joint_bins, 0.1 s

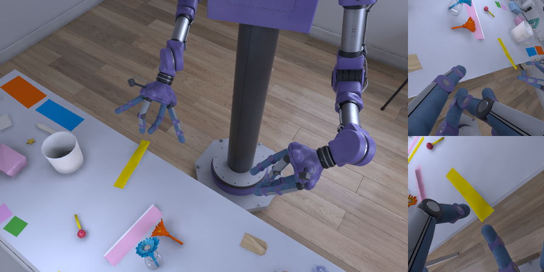R joints -45 9 133 -2 -50 -134, 388 -323 807, 73 -17 -67, -63 21 -75, 34, tips 0 -27 179, 146 0 157, 0 27 179, -146 0 158. L joints 5 13 104 -145 100 -93, 559 109 914, 26 -81 -53, 17 -50 85, 0, tips 0 -27 161, 32 -5 190, -1 -36 190, -32 -3 190. Camera 1083 86 1770, -59 -16 -79, -26 97 -1

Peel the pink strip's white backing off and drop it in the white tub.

141 136 128 153 97 128 45 128 128 128 128 128 128 128 128 128 128 128 128 128 128 128 128 128 128 0 128 128 128 128 128 128 128 128 128 128 128 128
